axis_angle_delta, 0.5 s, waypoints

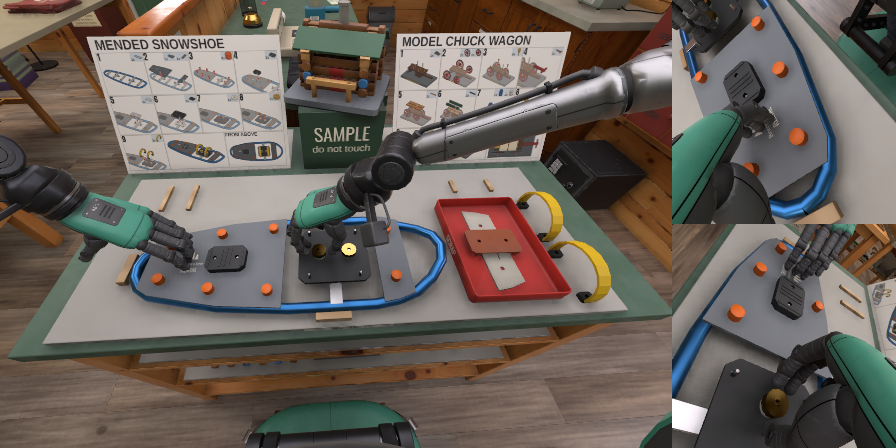R 409 6 880, 0 0 -100, 20 98 -1, 31, tips 15 24 124, 24 70 126, 6 70 126, -10 41 66, -21 39 60. L 397 321 877, 1 24 -97, 0 97 24, 96, tips 15 29 114, 21 -122 114, 4 -122 115, -13 -123 111, -29 -119 90. Base. Head -3 43. Camera 140 -6 1279, 63 -4 -78, -6 -100 1

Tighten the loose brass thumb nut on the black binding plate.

right position: -0.1 0.0 -0.1; rotation: 0.00 0.00 1.00 50.7; thumb: 0.0 0.0 0.0; middle: 0.0 0.0 0.0; little: -0.1 0.0 0.0
left position: -0.1 0.3 -0.6; rotation: 0.95 0.32 0.02 2.1; thumb: 0.1 0.0 0.0; index: 0.0 0.0 0.0; middle: -0.1 0.3 0.3; ring: 0.0 0.0 0.0; little: 0.0 0.0 0.0
base: 0.0 0.0 0.0
